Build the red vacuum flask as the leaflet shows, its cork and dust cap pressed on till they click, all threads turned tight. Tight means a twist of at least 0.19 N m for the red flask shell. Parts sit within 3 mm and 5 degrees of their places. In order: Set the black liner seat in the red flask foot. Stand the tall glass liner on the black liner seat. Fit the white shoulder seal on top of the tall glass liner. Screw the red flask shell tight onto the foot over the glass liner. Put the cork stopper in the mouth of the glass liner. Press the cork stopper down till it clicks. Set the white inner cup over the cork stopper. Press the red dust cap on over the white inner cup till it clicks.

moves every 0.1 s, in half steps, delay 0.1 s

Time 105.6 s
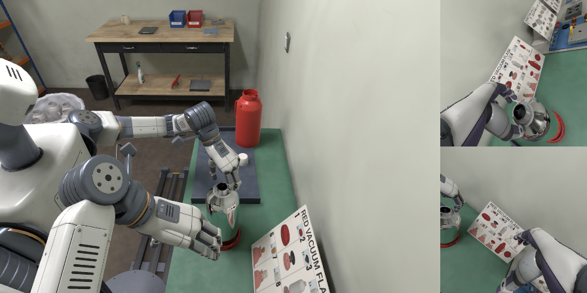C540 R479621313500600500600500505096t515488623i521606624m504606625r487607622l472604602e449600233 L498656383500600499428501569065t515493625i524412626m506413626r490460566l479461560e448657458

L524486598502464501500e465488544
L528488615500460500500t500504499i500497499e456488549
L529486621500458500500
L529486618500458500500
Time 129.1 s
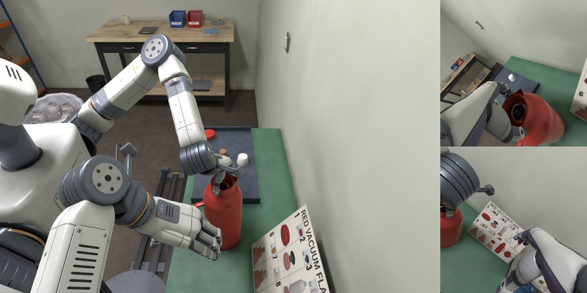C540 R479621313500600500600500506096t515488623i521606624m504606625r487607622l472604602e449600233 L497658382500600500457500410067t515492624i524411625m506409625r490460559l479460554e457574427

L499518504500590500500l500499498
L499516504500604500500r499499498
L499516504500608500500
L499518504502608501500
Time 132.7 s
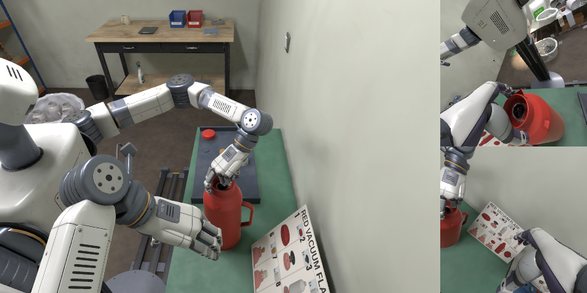C540 R479621313500600500600500506096t515488623i521606624m504606625r487607622l472604602e449600233 L498655383501600499585500553091t516504624i523399625m506399625r490458558l478460553e463611448

L496456582500458503500r500500503
L498482608500450503500r500500502
L499506620500448503500t500499500r500500502l500500502e425508591
L499522620502448501500e423512584
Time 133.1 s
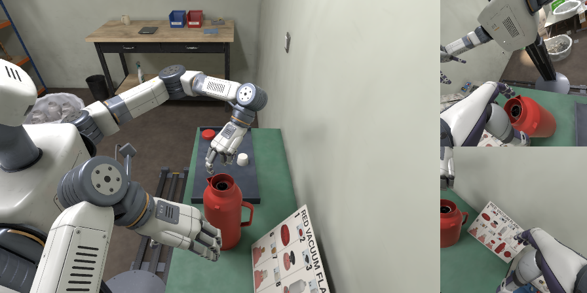C540 R479621313500600500600500506096t515488623i521606624m504606625r487607622l472604602e449600232 L498645396500600500570500572085t515503624i523404625m506403625r490459563l479461558e455608460

L499534617502448501500r500501501e422514576
L498544614502448501500r500501501
L498552611500448500500
L498558608500450500500
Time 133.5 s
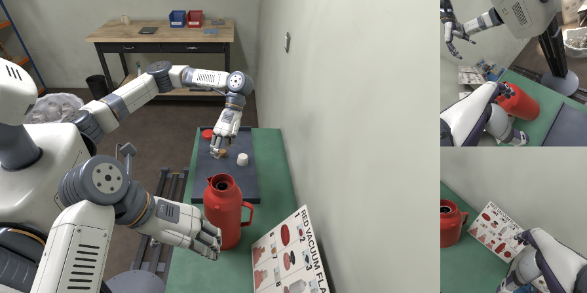C540 R479621313500600500600500506096t515488623i521606624m504606625r487607622l472604602e449600232 L498651419499600500540500592084t515503624i523404625m506403625r490460565l478461560e440611475

L499562604500450500500
L498568601500448500500
L499572597501448498500e431520532
L500576592503448500500e439518525
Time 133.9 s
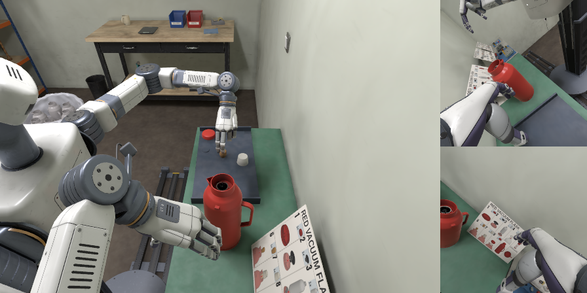C540 R479621313500600500600500506096t515488623i521606624m504606625r487607622l472604602e449600232 L497663440499600499506501600084t515503624i523404625m506403625r490460566l479461560e425618484

L500580590503448500500e445518520
L500586590500448500500e451520517
L501588588501448498500
L501588585501448498500
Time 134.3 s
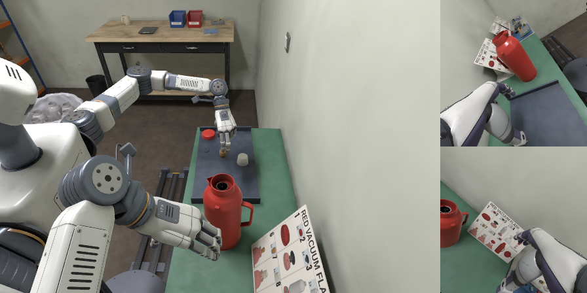C540 R479621313500600500600500505096t515488623i521606624m504606625r487607622l472604602e449600232 L497678458499600500471500596084t515503624i523404625m506403625r490460566l479461560e414621489

L501588585501448498500
L502588584500448500500
L502588584500448500500
L503588582501448498500
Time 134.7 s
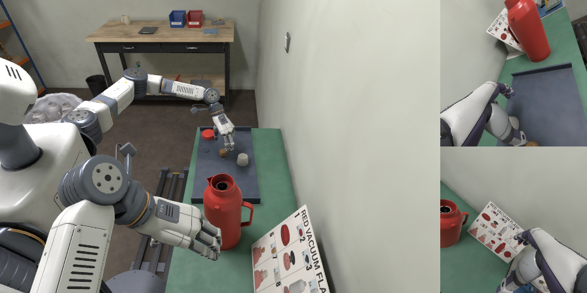C540 R479621313500600500600500506096t515488623i521606624m504606625r487607622l472604602e449600232 L497696475499600500440500580084t515503624i523404625m506403625r490460566l479461560e408625490

L503578577501454498500
L503562564501464498500
L502540542501476498500
hold
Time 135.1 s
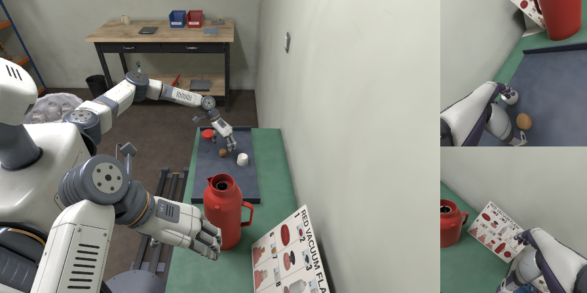C540 R479621313500600500600500506096t515488623i521606624m504606625r487607622l472604602e449600232 L498711489500600499418500558084t515503624i523404625m506403625r490460566l479461560e408629490

L500504503502496501500
hold
L501500498500500500500
L500500500
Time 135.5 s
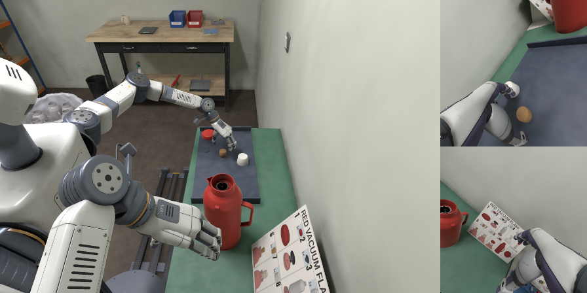C540 R479621313500600500600500505096t515488623i521606624m504606625r487607622l472604602e449600232 L498713492499600500415499553084t515503624i523404625m506403625r490460566l479461560e409629490

hold
Lt500494500i500505500m500505500
L500502500
L500506500t500494500i500505500m500505500
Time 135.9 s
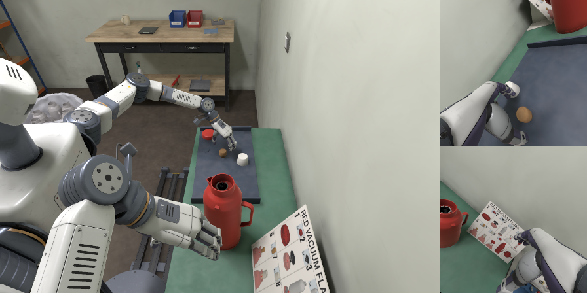C540 R479621313500600500600500506096t515488623i521606624m504606625r487607622l472604602e449600233 L498713492500600500415500553081t515501624i523405625m506405625r490460566l479461560e408630490

L500508500t500494500i500505500m500505500
L500508500t500494500i500505500m500505500
L500508500t500494500i500505500m500505500
L500508500t500495500i500505500m500505500
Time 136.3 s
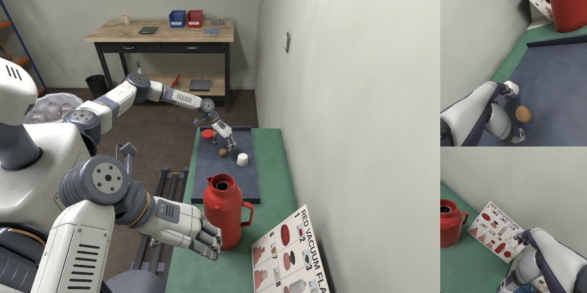C540 R479621313500600500600500506096t515488623i521606624m504606625r487607622l472604602e449600232 L498714492500600500415500553066t515493624i523413625m506412625r490460566l479461560e409630490

L500508500t500495500i500505500m500505500
L500508500t500496500i500505500m500505500
L500514500t500496500i500505500m500505500e507496498
L502518501t500496500i500505500m500505500
